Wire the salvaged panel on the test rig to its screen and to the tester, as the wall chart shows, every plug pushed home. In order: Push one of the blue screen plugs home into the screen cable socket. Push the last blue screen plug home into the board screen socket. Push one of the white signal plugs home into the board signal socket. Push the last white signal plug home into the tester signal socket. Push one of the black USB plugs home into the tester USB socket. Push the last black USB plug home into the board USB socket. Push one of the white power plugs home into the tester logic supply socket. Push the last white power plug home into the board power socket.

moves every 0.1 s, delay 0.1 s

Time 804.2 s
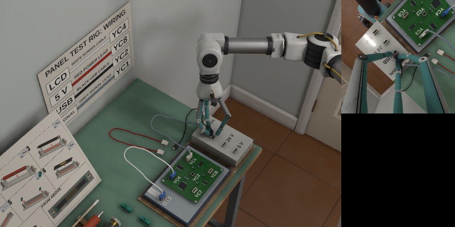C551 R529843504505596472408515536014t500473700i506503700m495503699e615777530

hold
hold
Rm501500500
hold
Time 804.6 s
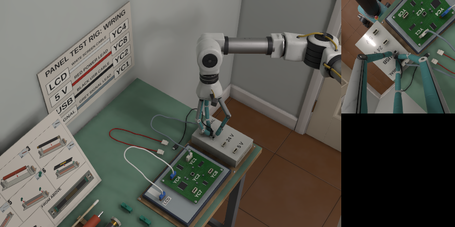C551 R529843504505596472408515536014t500473700i506503700m494503699e615777530

R500499498
hold
hold
R500499498
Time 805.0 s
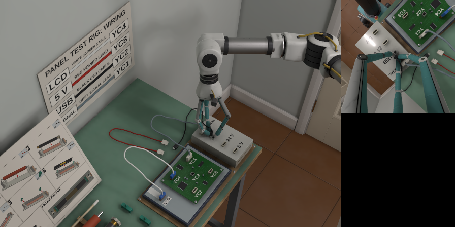C551 R529843504505596472408515536014t500473700i506503700m494503700e615777530

hold
hold
Rt500514500
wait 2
Rt500506499
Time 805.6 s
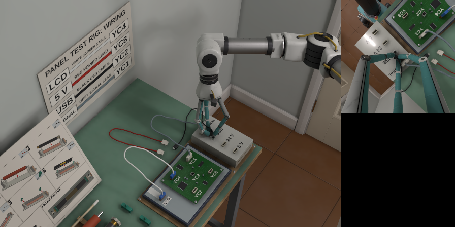C551 R529843504505596472408515537008t500484700i506504700m494504700e614777530

Rt500507498i499499498m501498499
Rt500509497m502497499
Rt500510497i498497498m502495499
Rt500511497i498495499m502493499
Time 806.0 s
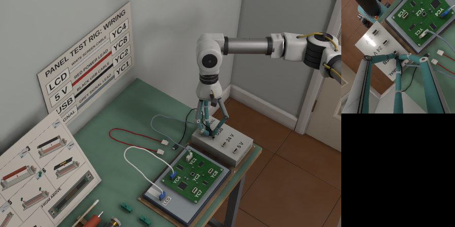C551 R529843504505596472408515536007t500486700i506505699m494505700e614777530

Ri498493499m503491498
hold
hold
R501497499
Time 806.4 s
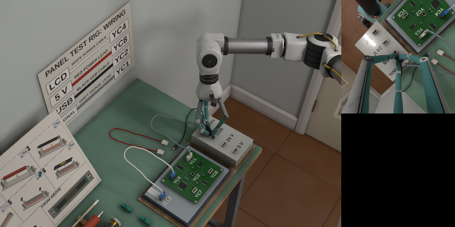C551 R529843504505596472408515536006t500487700i506505699m494505700e614777530

R500495499
R500493499
R500491498
R502491497501502500500
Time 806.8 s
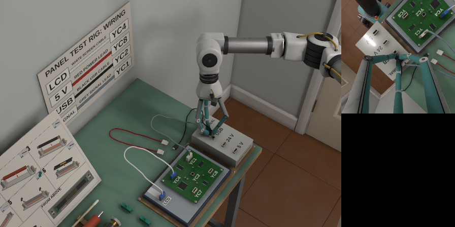C551 R529842504505596472408515537006t500487700i506505699m494505700e614776530

R503491496502505499500
R505494494504510498500
R506496492505516497500
R506499491506519496500
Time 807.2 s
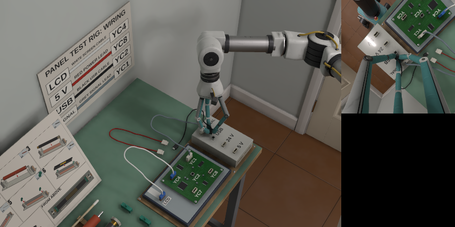C551 R530840503504597474411515542006t500487700i506505699m494505700e615776531

R506499491506520496500
R505500493505515497500
R503501495
hold
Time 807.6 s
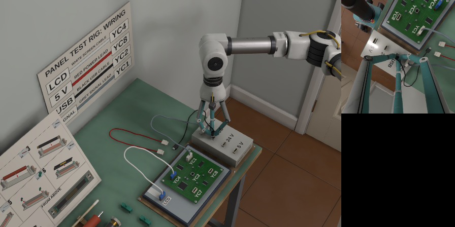C551 R531840502504598479421515560006t500487700i506505699m494505700e616775531

hold
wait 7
R501499498
hold
R501500497
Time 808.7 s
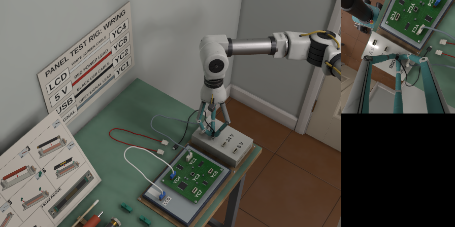C551 R532841501504598480422515561006t500487700i506505699m494505700e616775531

hold
R500500498
hold
hold
hold
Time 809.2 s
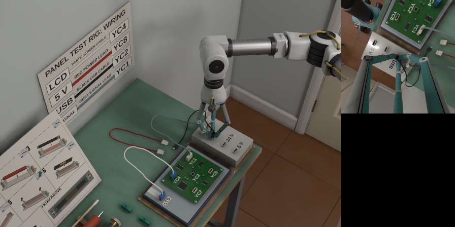C551 R532841501504598480422515561006t500487700i506505699m494505700e616775531

R501499499
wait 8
R500500498
hold
hold
hold
hold
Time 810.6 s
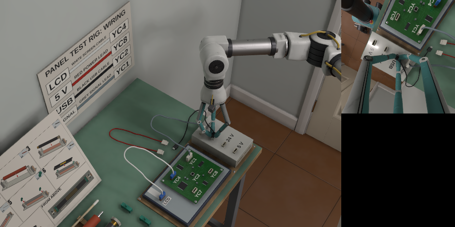C551 R531841501504598480422515561006t500487700i506505699m494505700e616776531

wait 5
R501499499
R501499500
hold
R500500501
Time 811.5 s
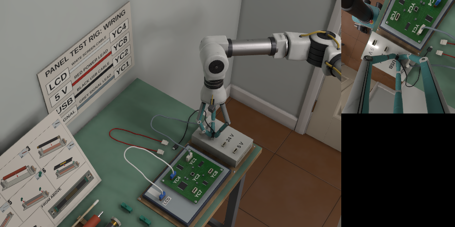C551 R532841501504598480422515561006t500487700i506505699m494505700e616776531

hold
R500500500
R500500500
hold
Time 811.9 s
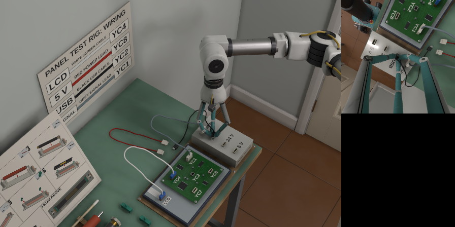C551 R531841502504598480422516561006t500487700i506504699m494505700e616776531

R500500500500500500500
hold
Rt500500499i500498500m500498499
Ri499497500m501496498
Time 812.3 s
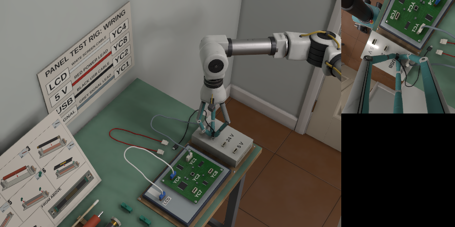C551 R531841502504598480422516561006t500486700i506504699m494505700e616776531

Rt500501499i499496500m501495498
R501499499t500504499i498495500m501494498
Rt500507499
Rt500510499i498496499m502495499
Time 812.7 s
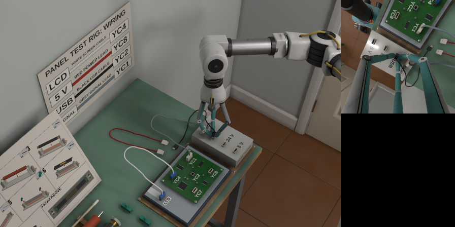C551 R531841502504598480422516561007t500484700i506503700m494503699e616776531

hold
hold
Rt500503498i500500499m501500500
Rt500505497i500500498
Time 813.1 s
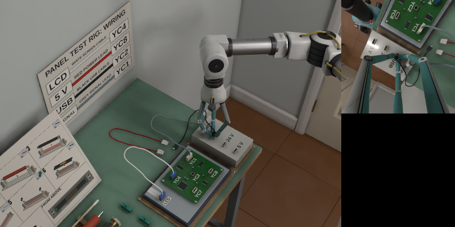C551 R532841502504598480422516561007t500485701i506504700m494504700e616776531

Rt500506495i499500497m502499500
Rt500508495i499498497m502496499
Rt500508497i498496498m502494499
Rt500507500i497494500m502491498
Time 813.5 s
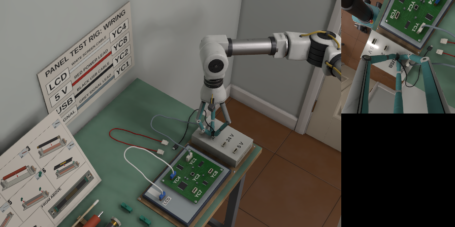C551 R532842502504598480422516561007t500487697i506506698m495506700e617776531

hold
hold
hold
R500499497503500500500
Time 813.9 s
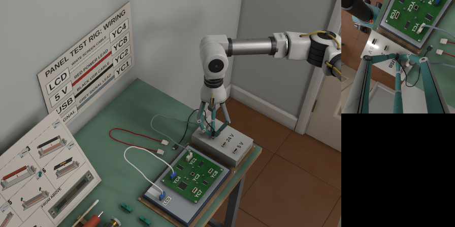C551 R532841502504598480422516561006t500486699i505504699m494504700e616776531

R500498496506500501500
R500498495509500501500
R501498494511500501500
R501498494511500501500
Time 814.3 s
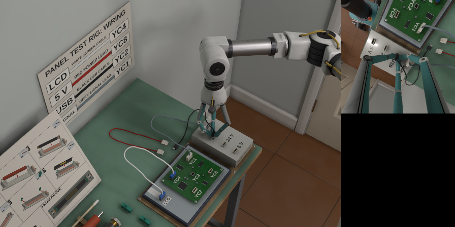C551 R531841502503599487422511562006t500486699i505504699m494504700e616775531

R501499494511500501500
R501499494511499501500
R501499494510499501500
R500499495507500501500
